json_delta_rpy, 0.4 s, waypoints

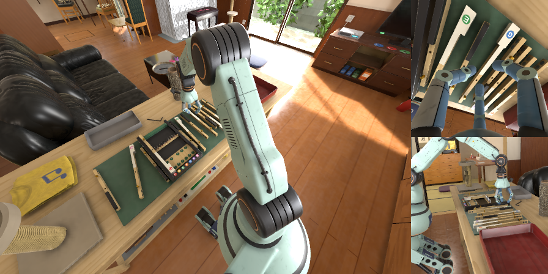R 512 -194 103, 2 -1 -100, 0 -100 1, 40, tips 0 -15 147, 29 17 147, -30 18 147. Base. Camera 29 159 673, 41 -40 -82, -70 -71 0

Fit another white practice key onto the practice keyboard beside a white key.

{"arm": {"position": {"x": -2.8, "y": -108.2, "z": -10.8}, "rotation": {"roll": -0.2, "pitch": 0.3, "yaw": 0.6}, "thumb": {"thumb_x": 0.0, "thumb_y": -0.6, "thumb_z": 0.1}, "index": {"index_x": 0.0, "index_y": -0.1, "index_z": 0.1}, "middle": {"middle_x": 0.2, "middle_y": -0.2, "middle_z": -0.1}}, "base": {"forward": 0.0, "left": 0.1, "turn_left": 0.0}}
